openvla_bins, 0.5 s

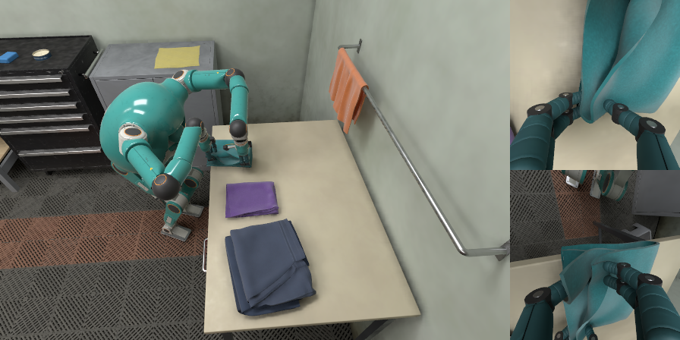R -201 -77 1373, 19 44 88, -7 -89 45, 24, tips 0 -21 145, 12 20 146, -12 19 146. L -46 -53 1353, 9 47 88, -8 -87 48, 24, tips 0 21 145, 12 -20 146, -12 -20 146. Base. Camera 1802, 0 -67 -74

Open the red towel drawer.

129 138 117 112 129 127 21 128 134 126 128 124 127 128 124 127 129 135 120 116 129 128 46 128 128 128 128 128 128 128 128 128 128 128 128
